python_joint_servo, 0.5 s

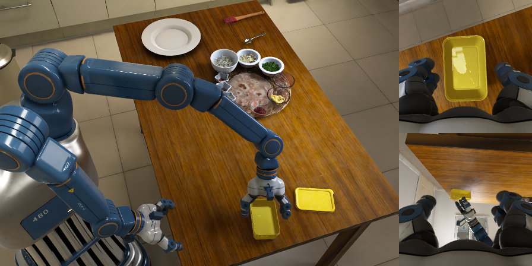R joints -41 73 -17 105 -37 -33 -78, 453 199 864, 34 63 -69, -88 47 0, 95, tips 0 -60 116, 15 58 118, -15 58 118. L joints 40 73 2 43 21 50 -9, 600 446 816, 41 -38 -83, -69 -73 0, 95, tips 0 59 116, 15 -58 117, -15 -58 117. Torso joints 238. Camera 814 -61 1851, -43 44 -79, 71 70 1
right.servo_j([-0.712, 1.271, -0.299, 1.827, -0.654, -0.583, -1.360])
right.gripper.move(0.095)
right.move_thumb(0.000, -0.060, 0.116)
right.move_index(0.015, 0.058, 0.118)
right.move_middle(-0.015, 0.058, 0.118)
left.servo_j([0.698, 1.282, 0.043, 0.745, 0.371, 0.869, -0.160])
left.gripper.move(0.095)
left.move_thumb(0.000, 0.059, 0.116)
left.move_index(0.015, -0.058, 0.117)
left.move_middle(-0.015, -0.058, 0.117)
torso.move(0.238)

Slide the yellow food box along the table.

left.servo_j([0.699, 1.386, 0.040, 0.614, 0.367, 0.894, -0.155])
left.gripper.move(0.096)
left.move_thumb(0.000, 0.060, 0.116)
